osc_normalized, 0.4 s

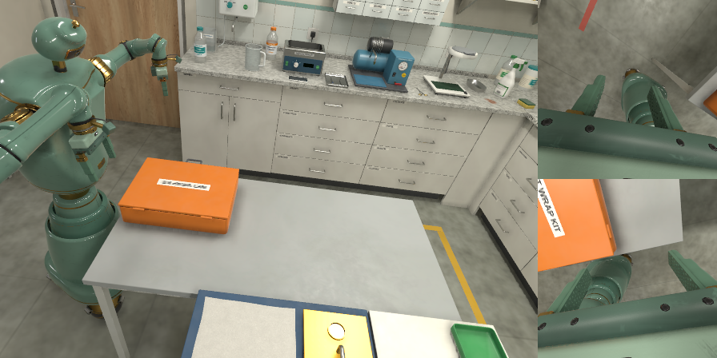R 345 -308 306, 19 0 -98, -1 -100 -1, 109. L 316 389 241, 8 3 -100, 34 -94 0, 61. Base. Camera 819 -1093 941, 2 79 -62, 99 6 11

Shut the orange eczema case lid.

done
